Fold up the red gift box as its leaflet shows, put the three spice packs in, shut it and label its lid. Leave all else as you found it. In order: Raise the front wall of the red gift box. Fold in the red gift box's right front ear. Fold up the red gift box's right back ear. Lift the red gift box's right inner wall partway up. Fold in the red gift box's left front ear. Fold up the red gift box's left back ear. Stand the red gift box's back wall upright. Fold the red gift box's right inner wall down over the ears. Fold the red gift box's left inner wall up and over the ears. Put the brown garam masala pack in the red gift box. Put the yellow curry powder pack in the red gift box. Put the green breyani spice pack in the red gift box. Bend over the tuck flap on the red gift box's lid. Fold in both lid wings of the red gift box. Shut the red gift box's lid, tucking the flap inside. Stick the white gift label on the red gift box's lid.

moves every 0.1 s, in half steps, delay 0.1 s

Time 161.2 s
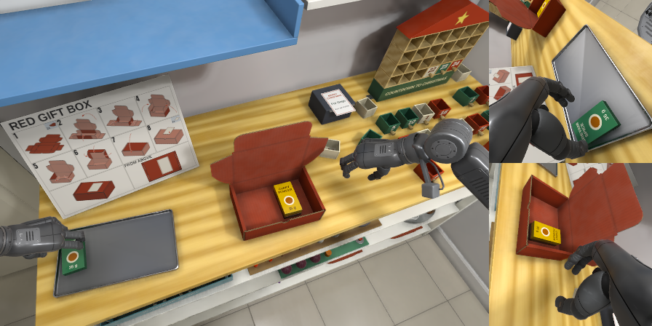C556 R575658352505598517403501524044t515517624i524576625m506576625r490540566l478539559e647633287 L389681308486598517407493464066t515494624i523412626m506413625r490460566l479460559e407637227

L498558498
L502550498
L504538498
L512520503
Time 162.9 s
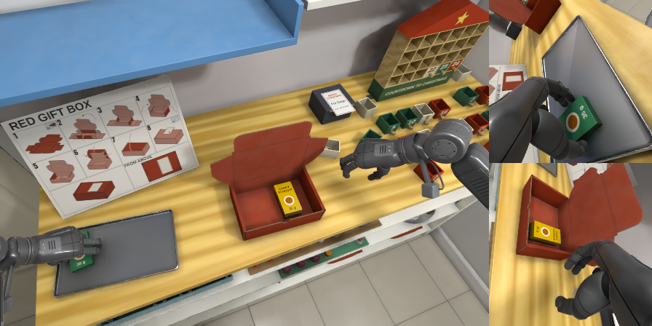C556 R575658352505598517403501524044t515517624i524576625m506576625r490540566l478539559e647633287 L394694309492598519407500463062t515492624i523414626m506415625r490460566l479460559e409643227

Lt500495500i500504500m500505500
Lm500505500
Lt500496500i500504500m500505500
Lt500501500i500504500m500501500
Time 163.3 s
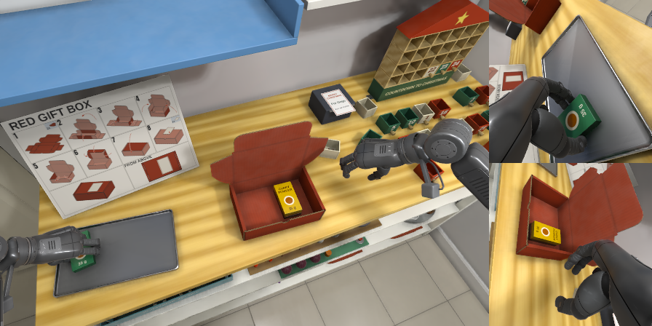C556 R575658352505598517403501524044t515517624i524576625m506576625r490540566l478539559e647633287 L394694309492598519407500463052t515487624i523419626m506421626r490460566l479460559e409643227

Li500505500
Li500500499m500501500
Lt500494500i500500499m500503500
Lt501488499i500502500m500505499r500500497l500500497
Lt500490499i500504500m500504499
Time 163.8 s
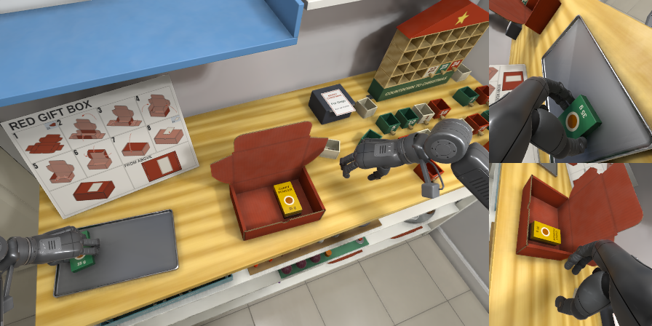C556 R575658352505598517403501524044t515517624i524576625m506576625r490540566l478539559e647633287 L394694309492598519407500463052t515487624i524420625m506422626r490460566l479460559e408643227

Lt500491499i500506500m500505499r500500497
Lr500500497l501499498
Lm500506499l501499498
Lr500500497l500499498
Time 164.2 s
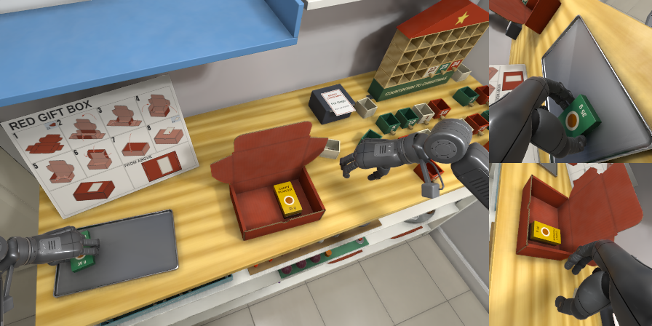C556 R575658353505598517403501524044t515517624i524576625m506576625r490540566l478539559e647633287 L394694309492598519407500463050t515486624i524421625m507422626r491460561l479459555e409643227

hold
L502494498i499504500r500500497l500500498
L502470498
L500440498r499499498l500499498
L500424500
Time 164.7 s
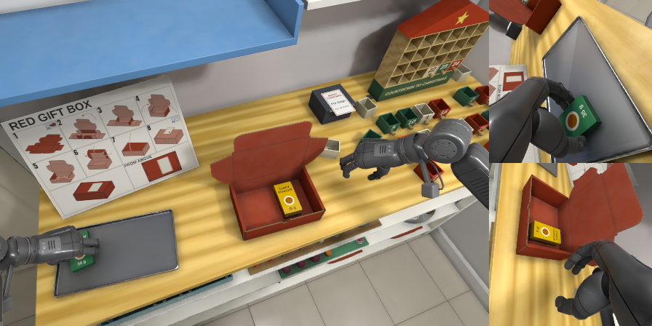C556 R575658353505598517403501524044t515517624i524576625m506576625r490540566l478539559e647633287 L394690310492598519407500463050t515486624i523421626m507422626r491460558l479459553e408641227

L502426498
L502426498t501491499i500504499r500499499l500500499
L500430498
L502454498
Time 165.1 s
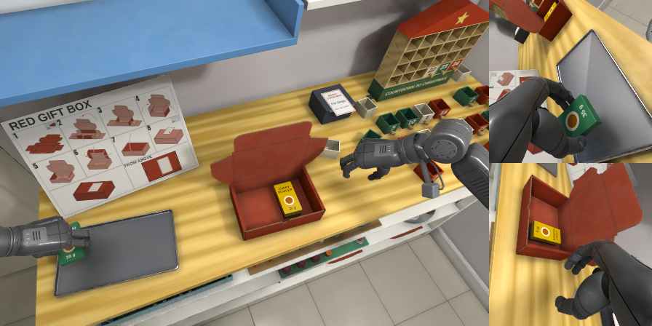C556 R575658352505598517403501524044t515517624i524576625m506576625r490540566l478539559e647633287 L394675310492598520407500463050t515486624i524421625m507422626r490459557l478458551e406636227

L502482498r500498499
hold
hold
hold
